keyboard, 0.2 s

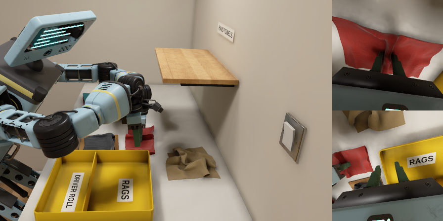R -76 543 967, 13 99 2, 10 1 -99, 39. L -81 647 1174, 0 100 0, 5 0 -100, 26. Base. Camera 661, 2 40 92, 100 -5 0

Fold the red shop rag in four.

L> x1
